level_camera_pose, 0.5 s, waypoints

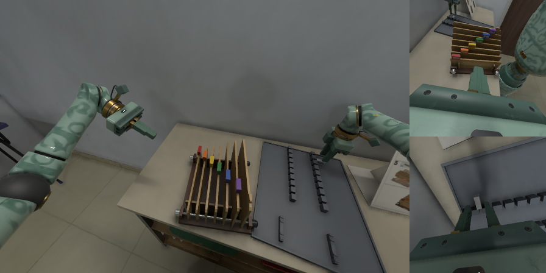R 525 480 404, -1 100 0, -37 0 -93, 30. L -174 310 353, 82 50 -27, -31 -1 -95, 0. Base. Head 0 42. Camera 1320, 0 67 74, 100 0 0
R631620351499600500463500407030 L456578338582550473469499405000 B500500500 E500500

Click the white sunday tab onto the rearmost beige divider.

R631629351499600500463500407030 L457578338 E500501
